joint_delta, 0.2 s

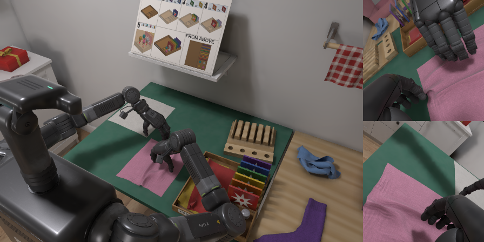R joints 52 25 -54 101 68 -75 -22, 437 -5 56, 0 -2 -100, 17 99 -2, 72, tips 15 3 125, 21 89 125, 4 91 126, -13 90 122, -28 90 109. L joints 63 28 -53 71 85 -75 -50, 555 113 54, -1 1 -100, -16 99 2, 72, tips 15 -2 125, 21 -89 125, 4 -91 125, -12 -89 121, -28 -91 109. Torso joints 262. Base. Camera -147 -469 956, 63 40 -67, 51 -86 -3

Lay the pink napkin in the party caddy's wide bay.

R484497489535496501505493t500504500i500496500m500495500r500496500l500496501 L504475496477501499476493t500498500i500505500m500505500r500504500l500504501 B500500500
